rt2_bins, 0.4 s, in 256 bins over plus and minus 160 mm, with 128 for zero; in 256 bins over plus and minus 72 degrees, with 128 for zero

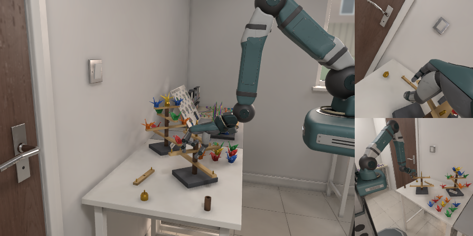R 506 168 159, 28 18 -94, 93 19 31, 19, tips 15 23 125, 15 71 125, 6 43 74. Base. Camera 108 1005 506, 47 -85 -23, -87 -49 3

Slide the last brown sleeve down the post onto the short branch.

0 71 144 91 161 151 109 205 128 128 128 128 128 128 128 128 128 128 128 128
